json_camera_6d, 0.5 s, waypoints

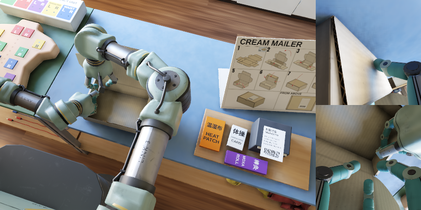R -205 -85 886, -11 38 92, -95 -30 1, 32, tips 0 -24 147, 21 12 146, -21 12 146. L -258 -24 976, 16 -23 96, -96 -24 10, 4, tips 0 18 142, 3 -4 138, -7 -4 139. Base. Camera 921, 1 -40 -92
{"right": {"position": [-0.205, -0.085, 0.886], "rotation": [-0.282, 0.875, -0.393, -0.954, -0.301, 0.013], "gripper": 0.032, "thumb": [0.000, -0.024, 0.147], "index": [0.021, 0.012, 0.146], "middle": [-0.021, 0.012, 0.146]}, "left": {"position": [-0.258, -0.024, 0.976], "rotation": [-0.212, 0.942, 0.260, -0.965, -0.244, 0.100], "gripper": 0.004, "thumb": [0.000, 0.018, 0.142], "index": [0.003, -0.004, 0.138], "middle": [-0.007, -0.004, 0.139]}, "base": [0.000, 0.000, 0.000]}

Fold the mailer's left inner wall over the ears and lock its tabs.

{"right": {"position": [-0.233, -0.086, 0.912], "rotation": [-0.271, 0.880, -0.389, -0.962, -0.258, 0.086], "gripper": 0.033, "thumb": [0.000, -0.024, 0.147], "index": [0.021, 0.012, 0.146], "middle": [-0.021, 0.013, 0.146]}, "left": {"position": [-0.261, -0.023, 0.978], "rotation": [-0.216, 0.938, 0.271, -0.963, -0.250, 0.098], "gripper": 0.019, "thumb": [0.000, -0.008, 0.128], "index": [-0.020, 0.010, 0.120], "middle": [0.021, 0.011, 0.117]}, "base": [0.000, 0.000, 0.000]}
